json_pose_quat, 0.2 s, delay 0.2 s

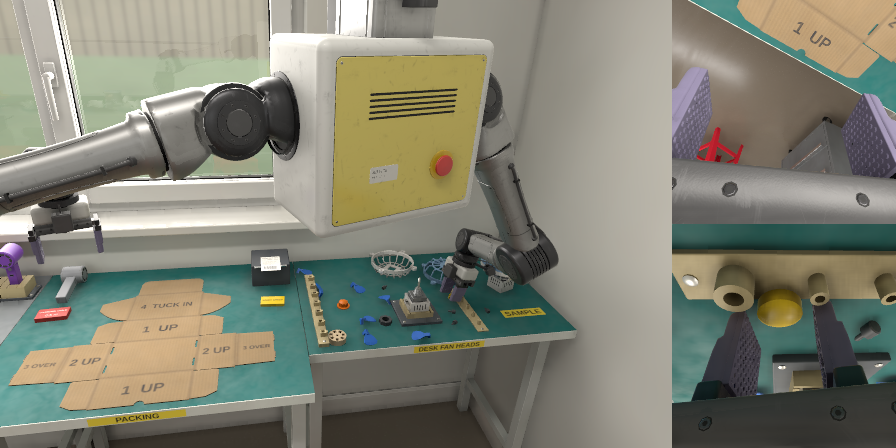R 232 -480 785, 4 25 -97, -99 13 -1, 40. L 360 480 1100, 0 0 -100, 0 -100 0, 94. Base. Camera -605 426 1540, 79 -46 -41, -49 -87 3
{"right": {"position": [0.232, -0.480, 0.785], "rotation": [0.099, -0.654, 0.745, 0.081], "gripper": 0.040}, "left": {"position": [0.360, 0.480, 1.100], "rotation": [0.000, -1.000, 0.000, 0.000], "gripper": 0.094}, "base": [0.000, 0.000, 0.000]}

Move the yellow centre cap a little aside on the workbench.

{"right": {"position": [0.232, -0.480, 0.783], "gripper": 0.019}, "left": {"position": [0.360, 0.479, 1.099]}}
